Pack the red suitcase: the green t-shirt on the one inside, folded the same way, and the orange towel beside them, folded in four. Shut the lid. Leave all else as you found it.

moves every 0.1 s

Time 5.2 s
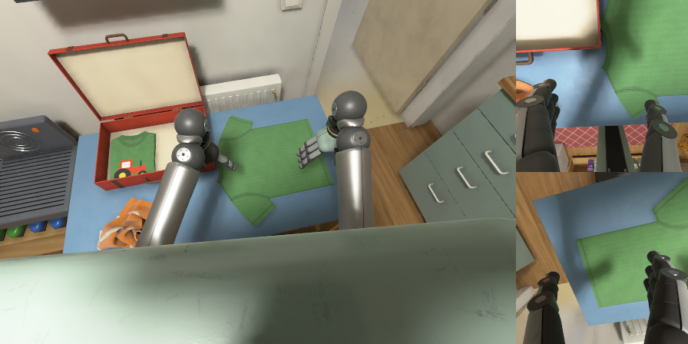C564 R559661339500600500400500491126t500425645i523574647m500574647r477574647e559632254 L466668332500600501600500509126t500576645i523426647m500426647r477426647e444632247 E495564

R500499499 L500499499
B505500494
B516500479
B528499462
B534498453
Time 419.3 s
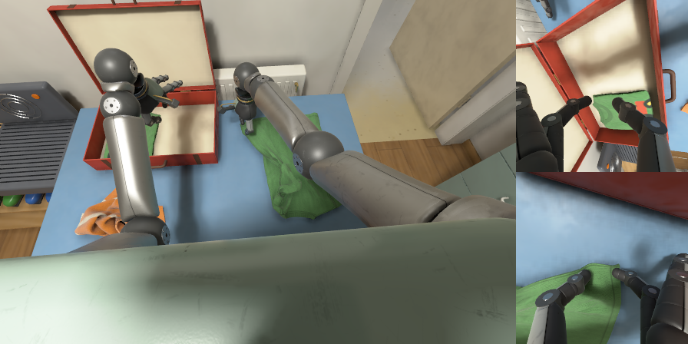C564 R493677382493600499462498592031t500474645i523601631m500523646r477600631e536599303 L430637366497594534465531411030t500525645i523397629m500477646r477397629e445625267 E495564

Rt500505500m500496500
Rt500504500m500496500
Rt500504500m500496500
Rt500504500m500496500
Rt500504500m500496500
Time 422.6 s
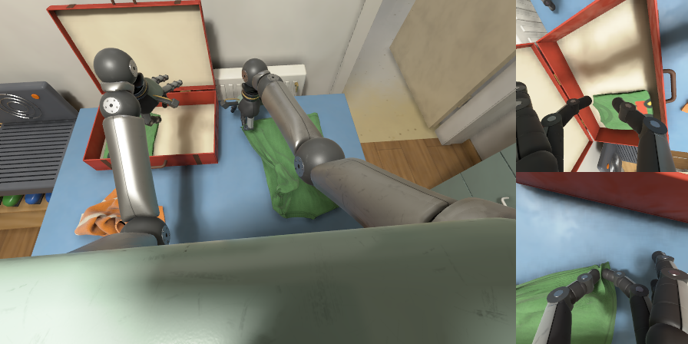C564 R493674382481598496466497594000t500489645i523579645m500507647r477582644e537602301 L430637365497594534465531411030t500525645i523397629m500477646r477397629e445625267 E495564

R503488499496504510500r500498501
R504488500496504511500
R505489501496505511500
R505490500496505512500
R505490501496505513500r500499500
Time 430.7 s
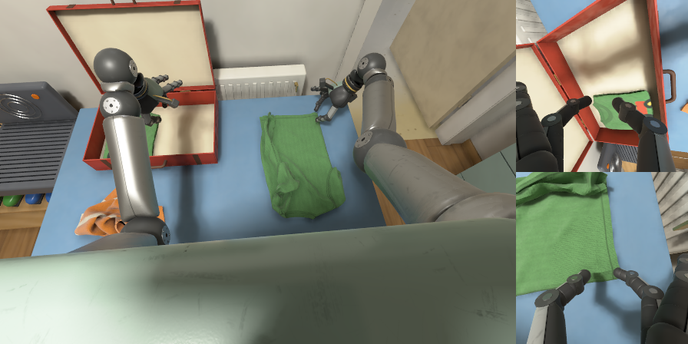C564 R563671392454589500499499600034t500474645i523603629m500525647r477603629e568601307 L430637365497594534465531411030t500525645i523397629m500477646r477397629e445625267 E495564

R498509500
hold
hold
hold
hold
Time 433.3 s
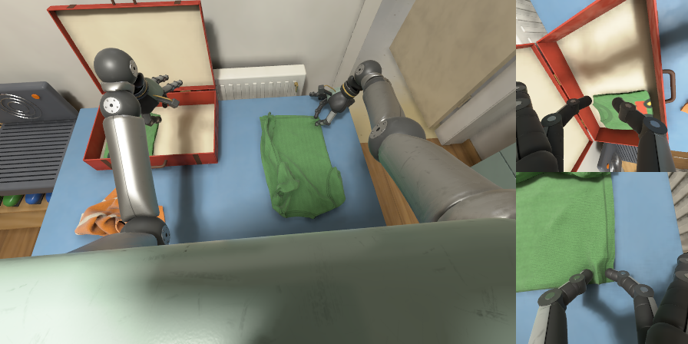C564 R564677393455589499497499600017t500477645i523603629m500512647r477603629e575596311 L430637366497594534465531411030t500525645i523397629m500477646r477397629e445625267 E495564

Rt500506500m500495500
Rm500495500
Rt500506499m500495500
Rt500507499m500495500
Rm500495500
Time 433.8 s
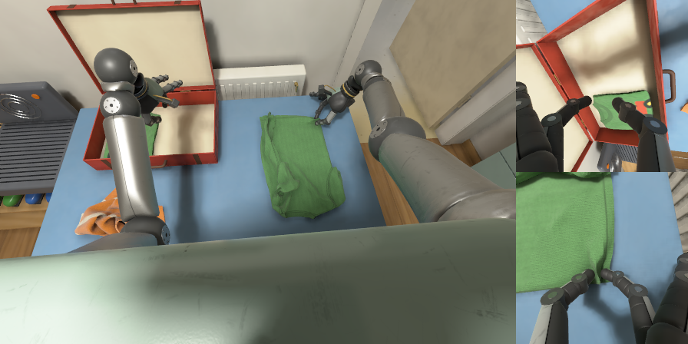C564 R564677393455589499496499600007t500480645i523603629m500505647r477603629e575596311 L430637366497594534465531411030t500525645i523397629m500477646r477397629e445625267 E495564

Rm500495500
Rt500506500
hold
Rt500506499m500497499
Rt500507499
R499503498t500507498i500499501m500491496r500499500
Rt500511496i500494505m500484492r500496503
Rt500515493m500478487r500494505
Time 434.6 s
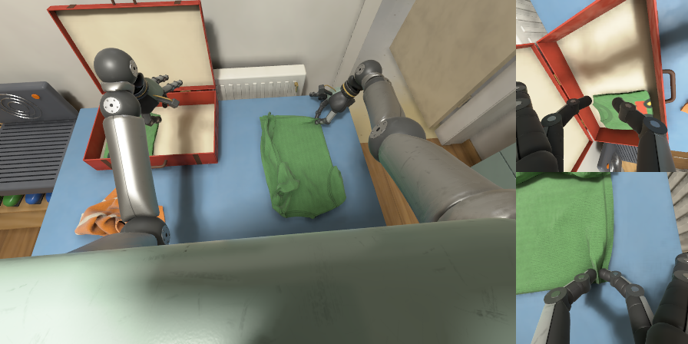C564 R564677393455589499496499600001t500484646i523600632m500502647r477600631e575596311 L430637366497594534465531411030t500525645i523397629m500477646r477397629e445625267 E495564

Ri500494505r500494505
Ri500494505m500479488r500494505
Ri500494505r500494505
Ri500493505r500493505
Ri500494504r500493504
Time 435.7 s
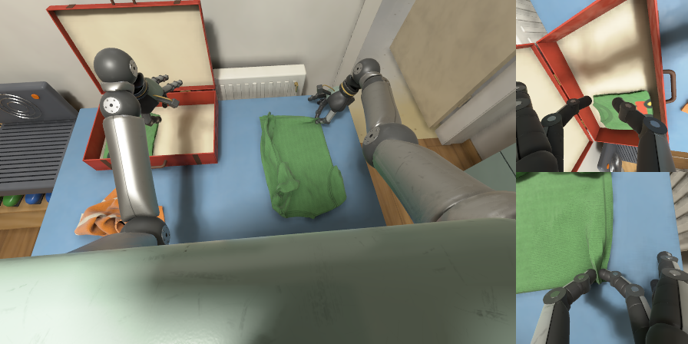C564 R564676393460592500496498600001t500484645i523584643m500502647r477582643e572599308 L430637365497594534465531411030t500525645i523397629m500477646r477397629e445625267 E495564

R496489497500498490500i500498501r500496502
R496487498500498489500t500511496i500497501m500485492r500496502
R495488498500498488500t500508497m500490495r500497501
R496488499501498487500r500499500
R494489499501497487500i500499500r500501499
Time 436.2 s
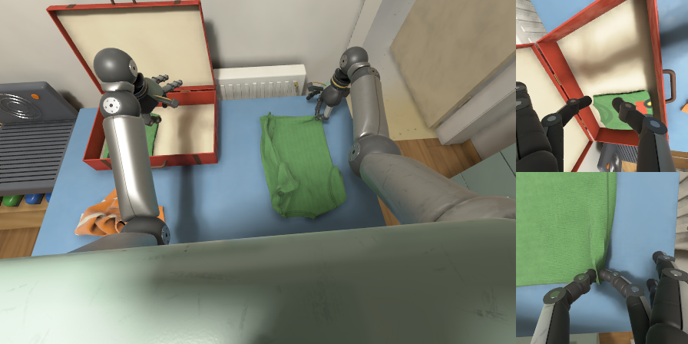C564 R562670393481598500492499600001t500483645i523580644m500502647r477578645e566604305 L430637365497594534465531411030t500525645i523397629m500477646r477397629e445625267 E495564

R493491499500497486500r500502499
R494493498500497485500
R494495498501497485500i500501500
R492497499503497485500r500501500
R490498498503496485500
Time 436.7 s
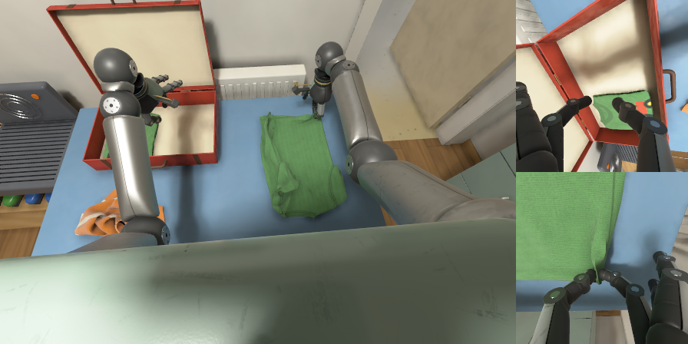C564 R559668392509600502485499599001t500483645i523580644m500502647r477580644e565606303 L430637365497594534465531411030t500525645i523397629m500477646r477397629e445625267 E495564

R489498498503496485500
R489498498503496485500
R487498498503496484500
R487498498503496485500
R487499498503496486500
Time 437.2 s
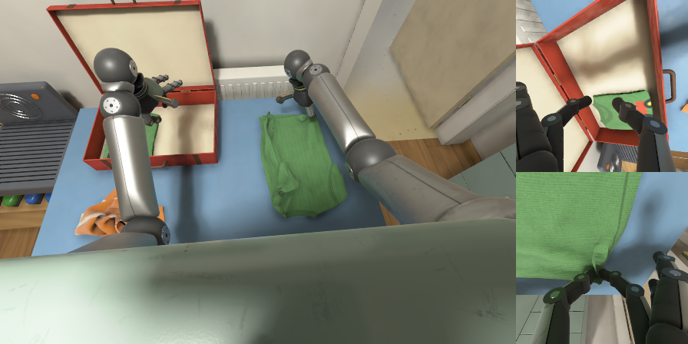C564 R552668392536593509478499598001t500483645i523580644m500502647r477580644e565606303 L430637365497594534465531411030t500525645i523397629m500477646r477397629e445625267 E495564

R487500498503497487500
R487499499503497487500
R487502498503495488500
R486505498503495489500
R486509498503495491500
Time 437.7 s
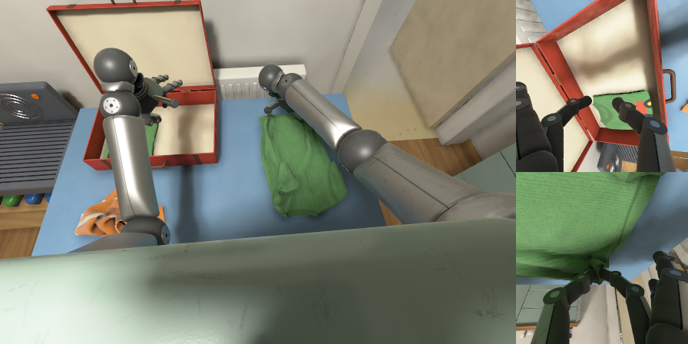C564 R545670392555582517470500596001t500483645i523580644m500502647r477580644e560602306 L430637365497594534465531411030t500525645i523397629m500477646r477397629e445625267 E495564

R487509498503495491500
R489510497502496492500
R490508498502497494500
R495504499502498497500
hold
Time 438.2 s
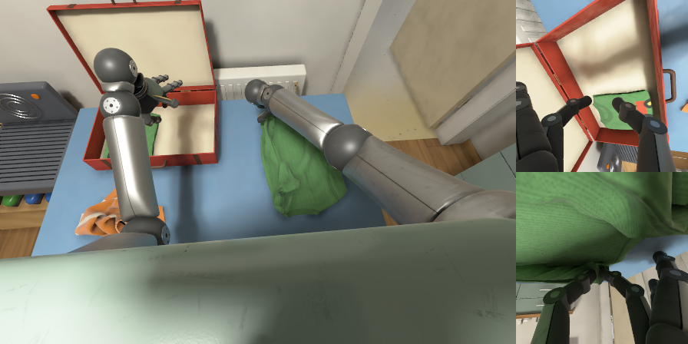C564 R541674392563574524465500594001t500483645i523580644m500502647r477580644e552599308 L431637365497594534465531411030t500525645i523397629m500477646r477397629e445625267 E495564

hold
hold
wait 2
Rt500504498i500506497m500497497r500506497
Rt500498499i500514492m500510499r500514492
Rt500493500i500518488m500519500r500518488
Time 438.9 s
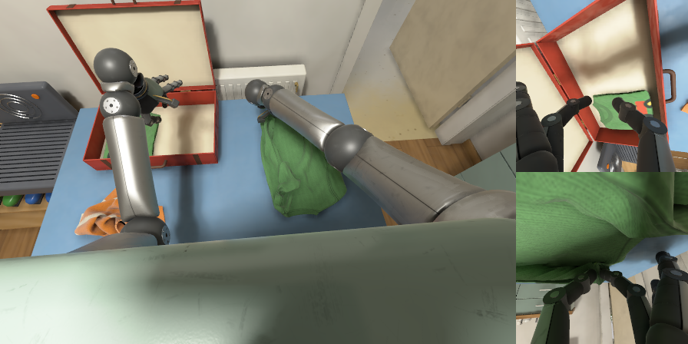C564 R541674392563574524465500594003t500484645i523586641m500504646r477586641e552599308 L430637365497594534465531411030t500525645i523397629m500477646r477397629e445625267 E495564

R500498499t500492500i500515489m500519500r500516488
Rr500511492
Rt500497500i500506495m500505500
hold
hold
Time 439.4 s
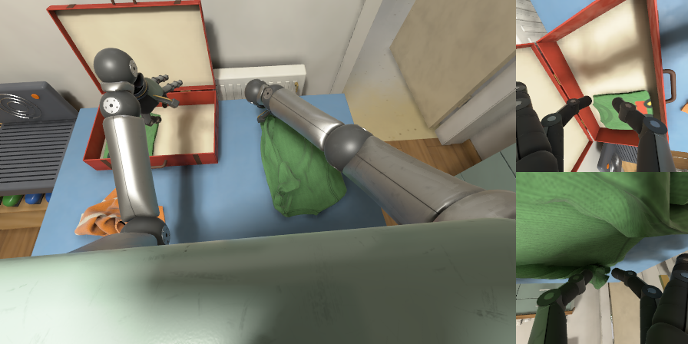C564 R541674392563574524465500594028t500476645i523603629m500522646r477602630e552599308 L430637365497594534465531411030t500525645i523397629m500477646r477397629e445625267 E495564

Rr500501499
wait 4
R499498498t500499500m500501500
R493491496499501502500t500496500m500504500
R486483493498502505500
R487482491497504508500
R494486489497505511500
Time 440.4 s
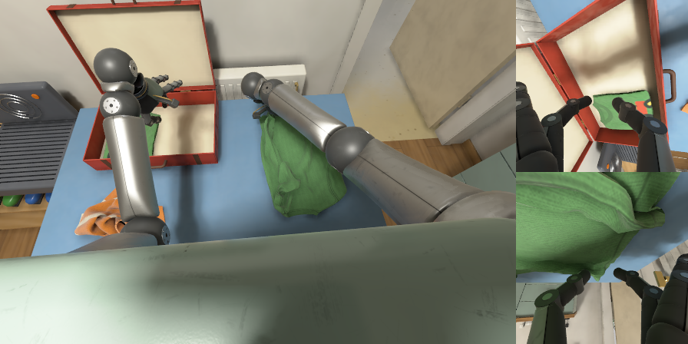C564 R536669390558579520468500595035t500473645i523603629m500525646r477601630e554601307 L430637365497594534465531411030t500525645i523397629m500477646r477397629e445625267 E495564

R500487488497505514500
R505489487496505515500
R511491487496505516500
R517493487496505516500
R523495487496505515500
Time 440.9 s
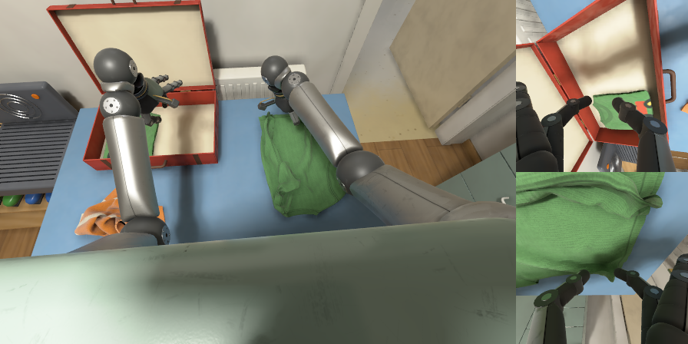C564 R539664383535593510477499597036t500472645i523603629m500526646r477601630e561611298 L430637365497594534465531411030t500525645i523397629m500477646r477397629e445625267 E495564

R527496488496505513500
R529497490497504511500
R528498492498503509500
R517499494
R506500497499501501500
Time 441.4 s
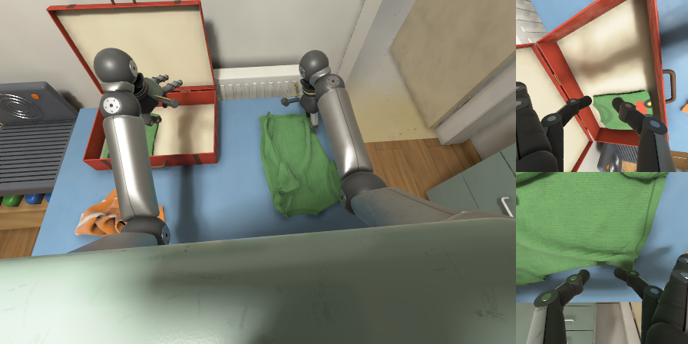C564 R552663378517599503483500599036t500472645i523603629m500526646r477601630e563618290 L430637365497594534465531411030t500525645i523397629m500477646r477397629e445625267 E495564

hold
hold
hold
hold
R500498500
hold
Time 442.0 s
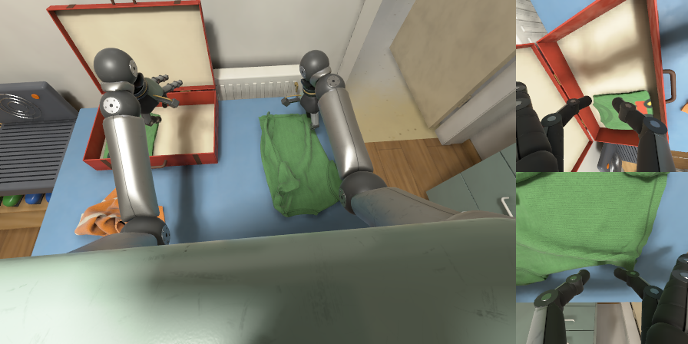C564 R552663379517599503483500599036t500472645i523603629m500526646r477601630e563617290 L430637365497594534465531411030t500525645i523397629m500477646r477397629e445625267 E495564

hold
R500500499
hold
hold
R500497499 L500497499
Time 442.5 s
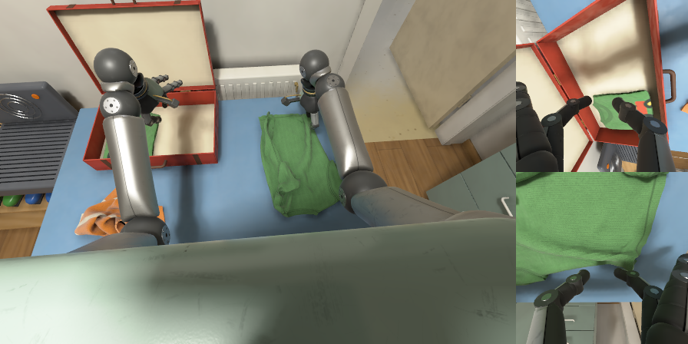C564 R552663379517599503483500599036t500472645i523603629m500526646r477601630e563617290 L430637365497594534465531411030t500525645i523397629m500477646r477397629e445625267 E495564

R500490499e499489503 L500491499e499491501
R500482499e499480503 L500482499e499482501
R500475499e499476503 L500475499e499477502
R500473498e499477502 L500473499e499477504
R500476499e499478502 L500476499e499478503
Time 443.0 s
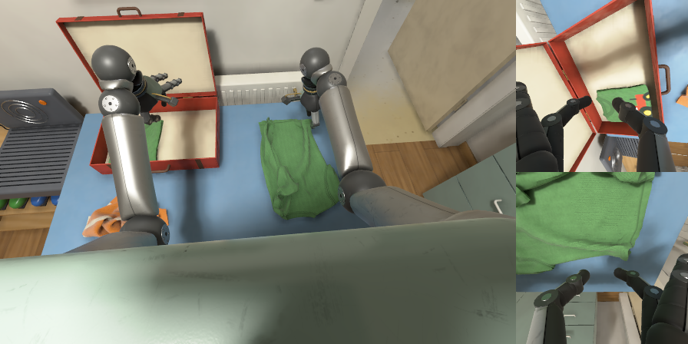C564 R552661379517599503484500599036t500472645i523603629m500526646r477601630e562617291 L430635365497594534465531411030t500525645i523397629m500477646r477397629e445625267 E495564

R500479499e500478502 L500479499e500479502
R500481499e500478502 L500481499e500479500
R500486499e501479502 L500486499e499481499
hold
hold
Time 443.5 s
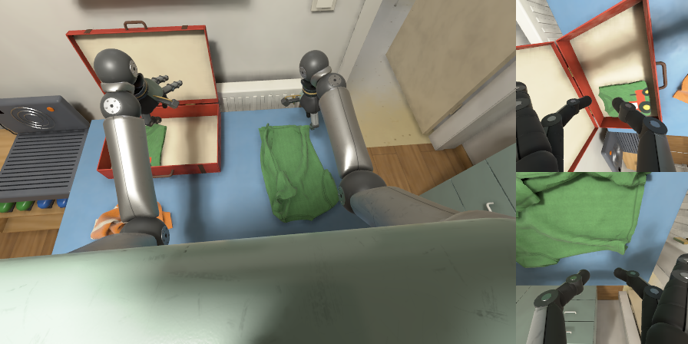C564 R552663379517599503483500599036t500472645i523603629m500526646r477601630e562617291 L430637365497594534465531411030t500525645i523397629m500477646r477397629e445625267 E495564

hold
hold
hold
hold
hold
Re504500500
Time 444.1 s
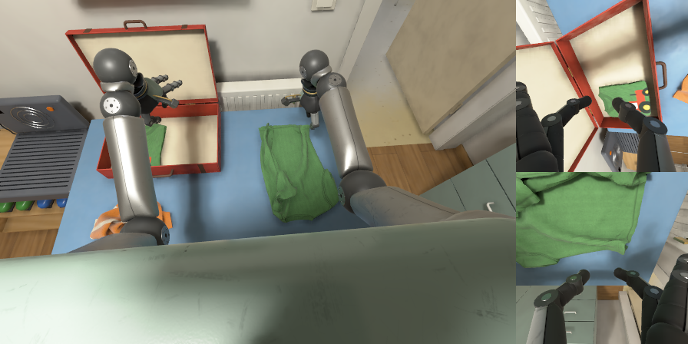C564 R552663379517599503484500599036t500472645i523603629m500526646r477601630e562617291 L430637365497594534465531411030t500525645i523397629m500477646r477397629e445625267 E495564

hold
hold
L501499499
R502500496e505501498
R507502490500500503500e507506491
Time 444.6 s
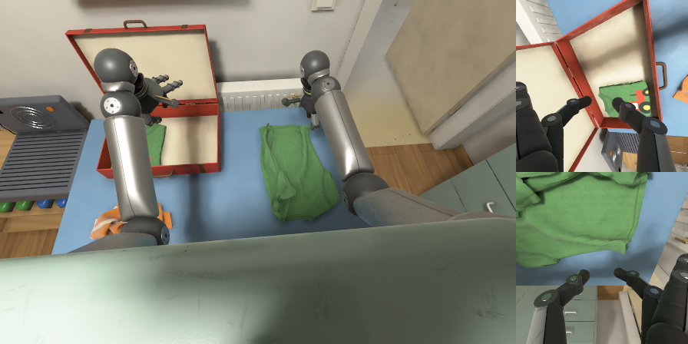C564 R553663378516599503483500599036t500472645i523603629m500526646r477601630e564618289 L431637365497594534465531411030t500525645i523397629m500477646r477397629e445625267 E495564

R513505483500501505500e504511484
R516507478500501506500
R517508476500501506500
R519509474499502507500
R521510471499502508500
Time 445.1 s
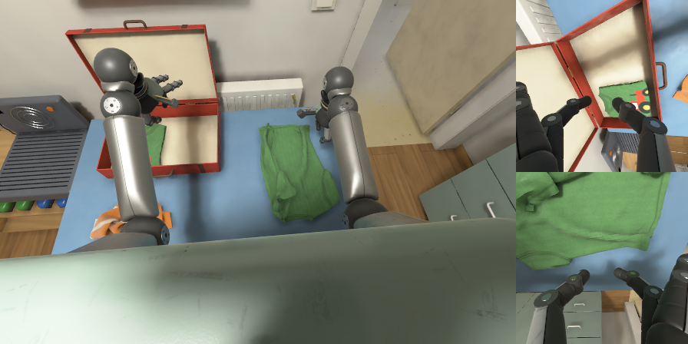C564 R562668366504600502486499599036t500472645i523603629m500526646r477601630e565625277 L430637365497594534465531411030t500525645i523397629m500477646r477397629e445625267 E495564

R522510470500502509500
R523511468500502509500
R523511468499501509500
R523511469499501508500
R521511470499502508500
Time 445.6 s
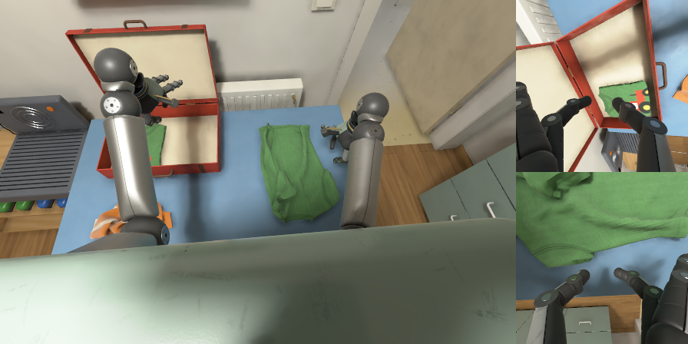C564 R574674349487599501489497599036t500472645i523603629m500526646r477601630e558630263 L430637366497594534465531411030t500525645i523397629m500477646r477397629e445625267 E495564

R520510471499502508500
R518508475499501507500
R517508477499501506500
R514507480500501505500
R510504486500501503500
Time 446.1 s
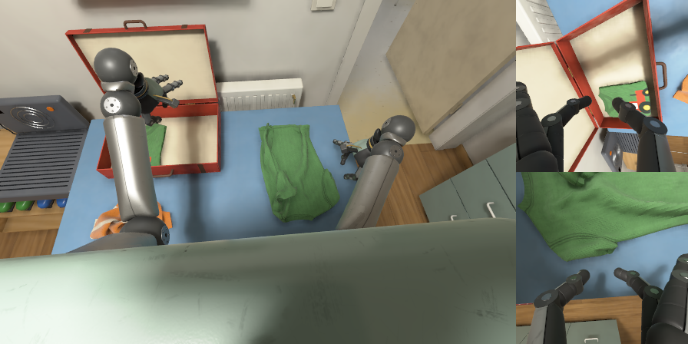C564 R583679337475597501492497600036t500472645i523603629m500526646r477601630e551630259 L430637366497594534465531411030t500525645i523397629m500477646r477397629e445625267 E495564

R505501493
hold
hold
Re505500500
Re507501499
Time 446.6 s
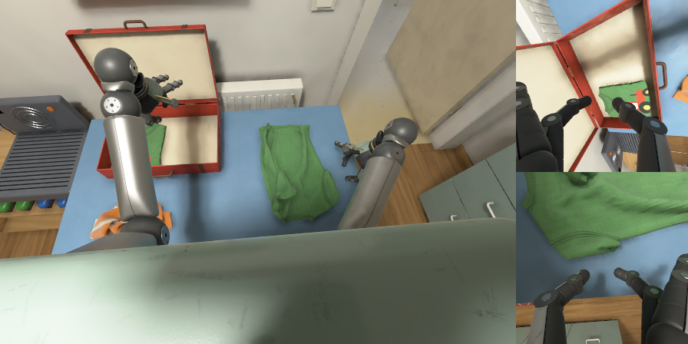C564 R584679336475597501492497600036t500472645i523603629m500526646r477601630e552631259 L430637366497594534465531411030t500525645i523397629m500477646r477397629e445625267 E495564

Re509502498
Re510502498
Re511501499
R499500498500500501500t500497500m500503500
R495503494500499502500e500501497
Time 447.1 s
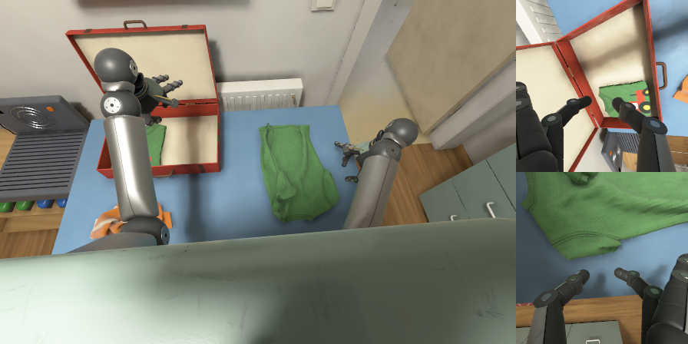C564 R583679336474596501492497600038t500471645i523603629m500527646r477601630e556631257 L430637366497594534465531411030t500525645i523397629m500477646r477397629e445625267 E495564

R490506491500499503500
R487509489500498503500
R487511490500498504500
R489514492499498504500
R491515493499499503500
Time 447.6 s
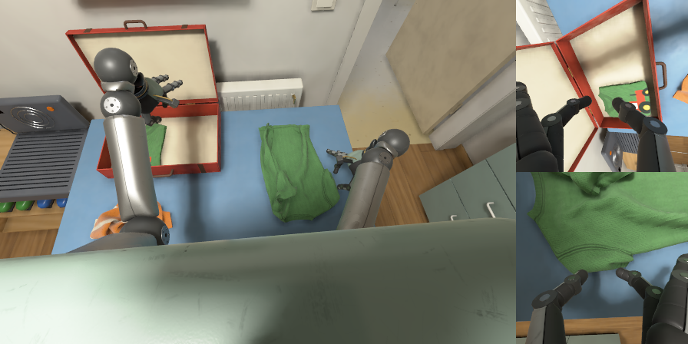C564 R577685331467594499489498599041t500470645i523603629m500529646r477601630e551631255 L430637366497594534465531411030t500525645i523397629m500477646r477397629e445625267 E495564

R493514495500500502500e497499499
R495511496
hold
hold
hold
hold
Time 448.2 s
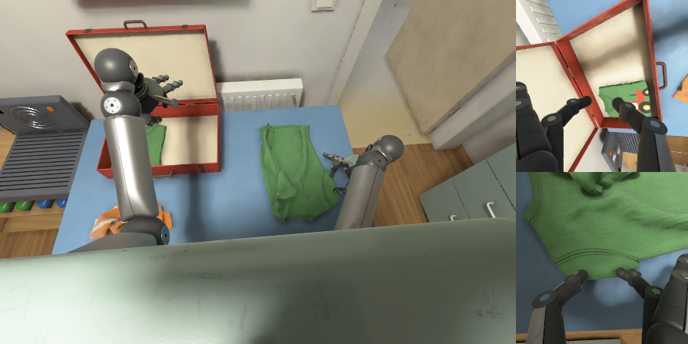C564 R575689330466594499489497599041t500470645i523603629m500529646r477601630e549631254 L430637366497594534465531411030t500525645i523397629m500477646r477397629e445625267 E495564

R500503499
R500506499
R500508499
R500508499
R500508498
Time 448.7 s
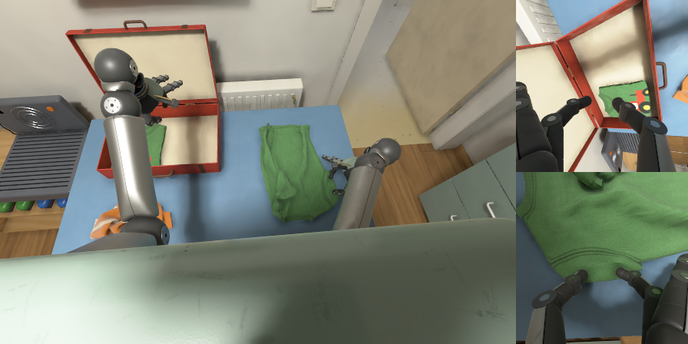C564 R575693330466594499489497599041t500470645i523603629m500529646r477601630e549631254 L430637366497594534465531411030t500525645i523397629m500477646r477397629e445625267 E495564

R500506498e503500503
R500503499e504501502
hold
hold
hold
Rt500503500m500497500
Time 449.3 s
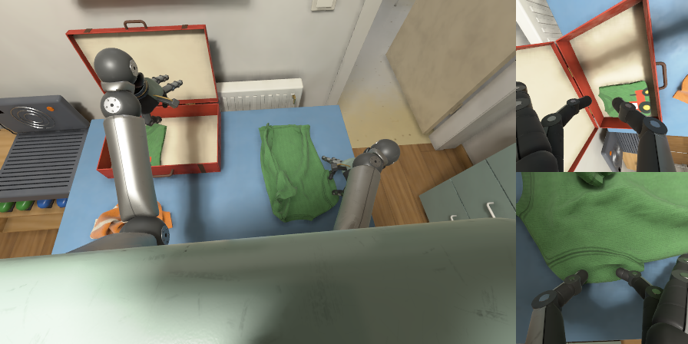C564 R576694330466594499489498599041t500470645i523603629m500529646r477601630e550631255 L430637366497594534465531411030t500525645i523397629m500477646r477397629e445625267 E495564

Rt500504500m500495500
hold
Rt500505500m500496500
Rm500496500
Rt500504500m500496500
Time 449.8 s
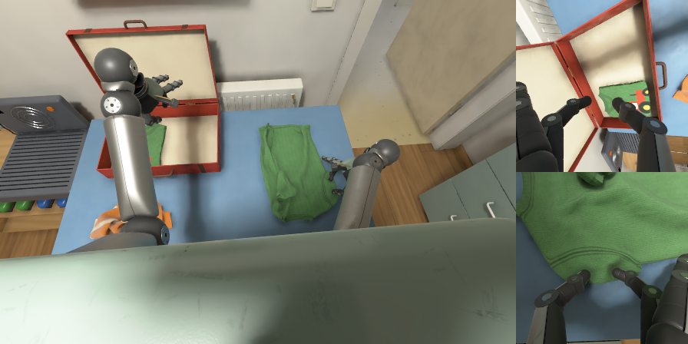C564 R576694330466594498489498599031t500474645i523603629m500523646r477601630e550631255 L430637366497594534465531411030t500525645i523397629m500477646r477397629e445625267 E495564

Rt500504500m500496500
Rt500504500m500496500
Rt500504500m500496500
Rt500504500m500495500
Rt500504500
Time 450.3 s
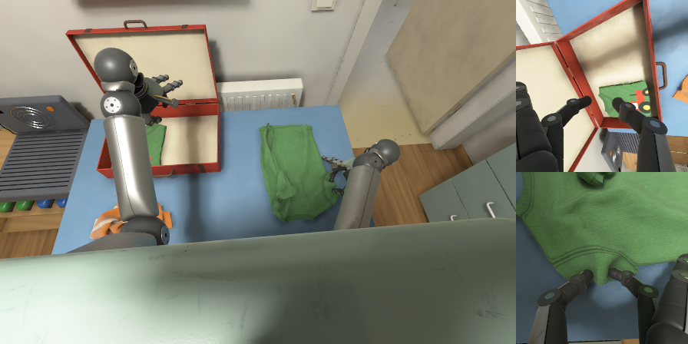C564 R576694330466594499489498599021t500478644i523603629m500517646r477601630e550631255 L430637366497594534465531411030t500525645i523397629m500477646r477397629e445625267 E495564

Rt500504500m500495500
Rt500504500m500495500
Rm500495500
Rt500504500m500495500
Rm500495500
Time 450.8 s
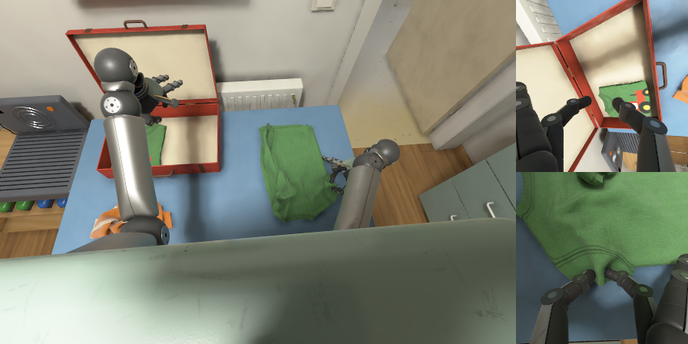C564 R576694330466594499489498599011t500482644i523603629m500511647r477601630e550631255 L430637366497594534465531411030t500525645i523397629m500477646r477397629e445625267 E495564

Rt500504501m500495500
Rm500495500
Rt500504501m500494500
R500502499t500505500m500494500
Rt500501500m500493499
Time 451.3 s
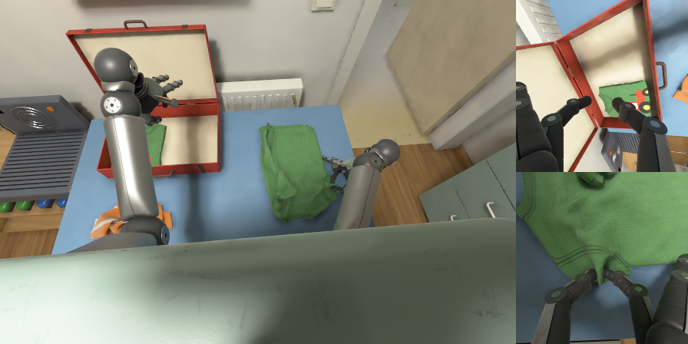C564 R576694330466594499489497599005t500485646i523603629m500507648r477601630e550631255 L430637366497594534465531411030t500525645i523397629m500477646r477397629e445625267 E495564

Rt500504498m500493497r500501499
Rt500510496i500497502m500485492r500499501
Rt500515494i500494505m500478488r500496503
Rt500517493i500494505m500477487r500493506
Ri500494505r500493505
Ri500494505r500494505
Ri500493505r500493505
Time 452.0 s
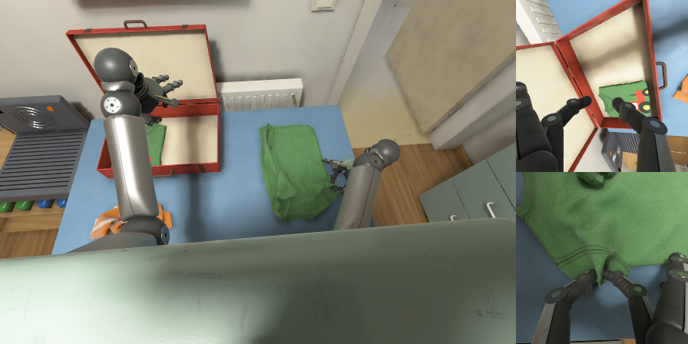C564 R576694330466594499489497599003t500485645i523595636m500505647r477593637e550631255 L430637366497594534465531411030t500525645i523397629m500477646r477397629e445625267 E495564

Ri500493505r500493504
Rr500496503
Ri500495503r500496502
Ri500497502r500496502
Rr500499501
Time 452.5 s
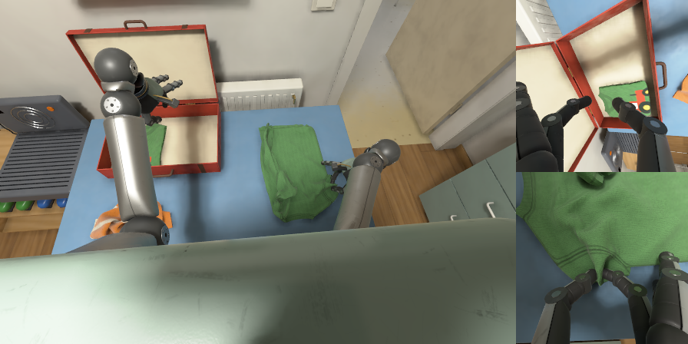C564 R576694330466594499489497599003t500485645i523587641m500505647r477584642e550631255 L430637366497594534465531411030t500525645i523397629m500477646r477397629e445625267 E495564

Ri500498501r500497501
Ri500499500r500498501
Rr500502498
Ri500498501
Ri500496502
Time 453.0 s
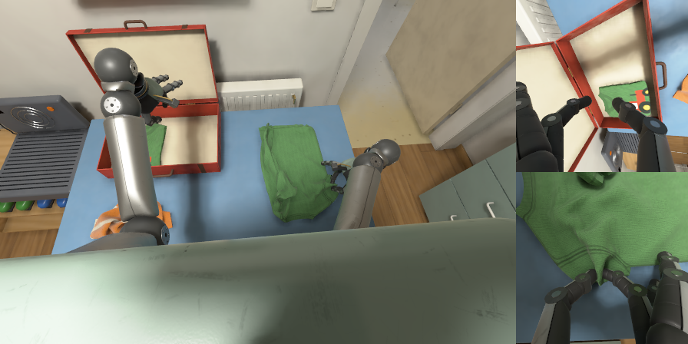C564 R576694330466594499489497599003t500485645i523584642m500505647r477582644e550631255 L430637366497594534465531411030t500525645i523397629m500477646r477397629e445625267 E495564

hold
hold
Ri500497501
hold
Ri500497501
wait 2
R500498499500499498500
R500495499501499495500
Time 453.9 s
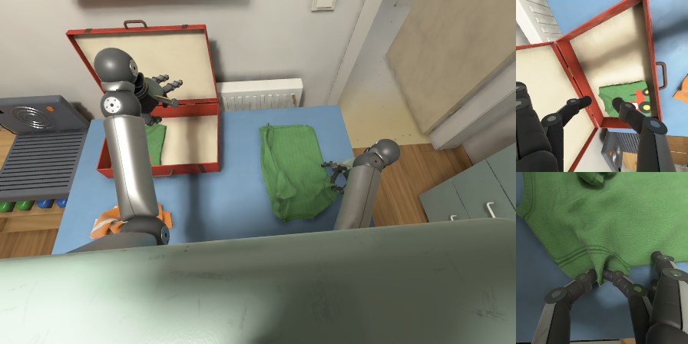C564 R576694330466594499489498599003t500485645i523578645m500505647r477583644e551631254 L430637366497594534465531411030t500525645i523397629m500477646r477397629e445625267 E495564

R499492499501499493500
R499490499501499493500
R499489499501499492500
R498488499501499491500
R498488498501499491500
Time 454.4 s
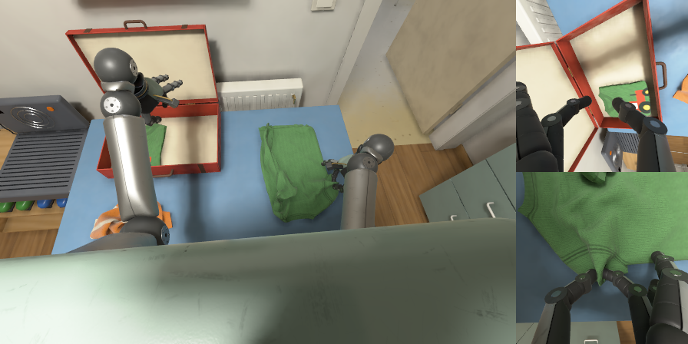C564 R575689330481598499486498599002t500485645i523578645m500505647r477583644e556633246 L430637366497594534465531411030t500525645i523397629m500477646r477397629e445625267 E495564

R497488498501499491500
R496489499501498490500
R496489499502498489500
R496490498502499488500
R495490498501499488500
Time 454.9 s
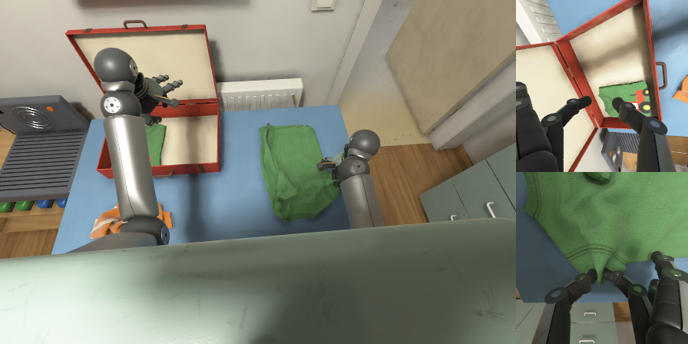C564 R573683330502600502483498599002t500485645i523578645m500505647r477583644e573633240 L430637366497594534465531411030t500525645i523397629m500477646r477397629e445625267 E495564

R494492498501498488500
R493494498502498488500
R492495498502497488500
R491495497503495489500
R488496497503495489500
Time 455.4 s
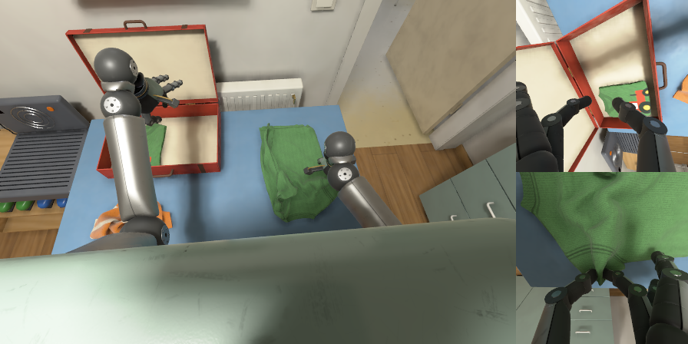C564 R570680329524597506478499597002t500485645i523578645m500505647r477583644e594628245 L430637366497594534465531411030t500525645i523397629m500477646r477397629e445625267 E495564

R484497496503495489500
R482497497503495489500
R481498496503495489500
R480498495503495489500
R479499495503495490500
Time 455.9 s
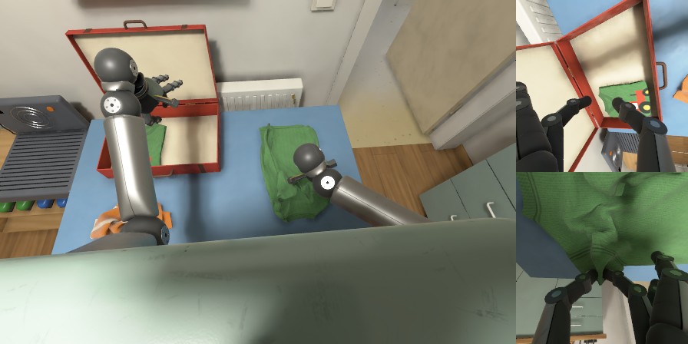C564 R561679327544589515469499595002t500486645i523578645m500506647r477583644e604620262 L430637366497594534465531411030t500525645i523397629m500477646r477397629e445625267 E495564

R479499495503496491500
R479500495503496491500
R478504495502496493500
R476508496502496494500
R476511496502496494500
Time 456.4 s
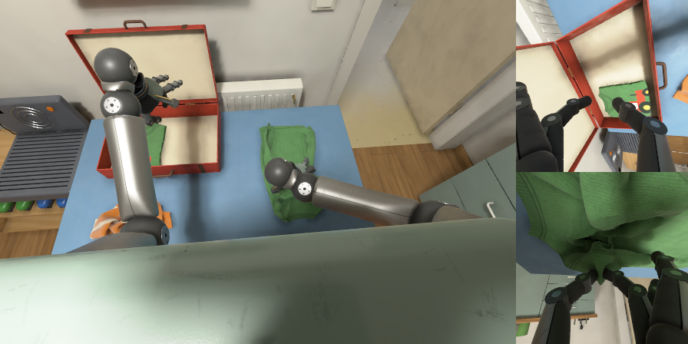C564 R550681325556580524461500592002t500486645i523578645m500506647r477583644e598618275 L430637366497594534465531411030t500525645i523397629m500477646r477397629e445625267 E495564

R478512496502497495500
R482512496502498496500
R485512496502498497500
R489512497501499497500
R492511498501500498500
